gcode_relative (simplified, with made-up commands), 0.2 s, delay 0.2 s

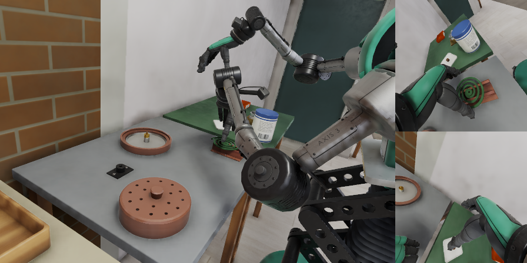R 579 -119 232, 0 1 -100, 100 0 0, 96, tips 15 -12 123, 21 106 124, 4 106 125, -13 107 122, -28 104 102. L 445 -23 69, -1 0 -100, -18 98 0, 96, tips 15 12 123, 21 -106 124, 4 -106 125, -13 -107 122, -28 -104 102. Camera 182 714 372, 42 -82 -38, -85 -50 15

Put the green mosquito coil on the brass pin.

T2 G91 G1 X-0.1 Y-0.4 Z-1.1
